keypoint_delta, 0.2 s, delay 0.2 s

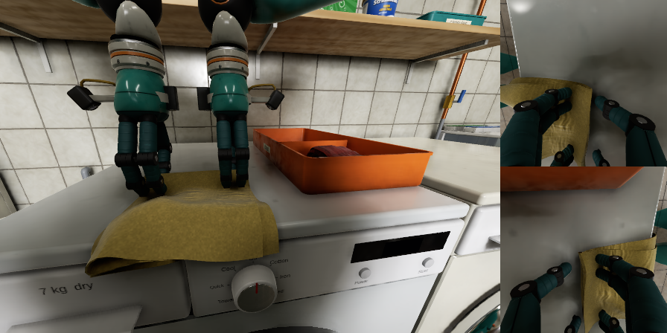R -29 98 263, 2 100 -7, 16 -8 -98, 34, tips 0 -26 145, 12 25 146, -12 25 146. L -142 98 239, 2 100 -7, -17 8 98, 33, tips 0 25 145, 12 -25 147, -12 -25 147. Base. Head -10 18. Camera 120, 0 31 95, 100 0 0

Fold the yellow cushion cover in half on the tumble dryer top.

R500498499497501517503499484t500491500i500509500m500509500 L500499500498501517504498482t500510500i500491500m500491500 B500500500
